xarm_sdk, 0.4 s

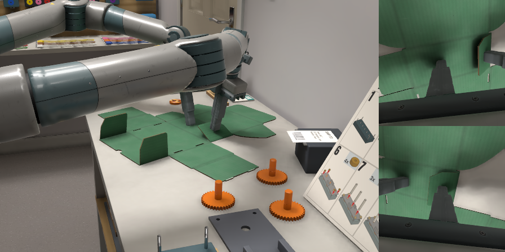R 737 20 35, -4 23 -97, 15 -96 -23, 0. L 716 129 16, 4 -26 -97, 15 -95 26, 0. Base. Camera 63 -997 501, 47 81 -36, 87 -50 1
right.set_servo_cartesian([736.6, 19.9, 34.5, -166.4, 0.0, 9.0])
right.set_gripper_position(0)
left.set_servo_cartesian([715.9, 129.0, 15.6, 164.9, 0.2, 8.9])
left.set_gripper_position(0)
base.move(0.0, 0.0, 0.0)

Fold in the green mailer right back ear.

right.set_servo_cartesian([736.7, 27.3, 11.4, -165.2, 0.1, 9.0])
right.set_gripper_position(1)
left.set_servo_cartesian([713.6, 166.0, 39.6, 168.5, 0.4, 8.9])
base.move(0.0, -0.1, 0.0)
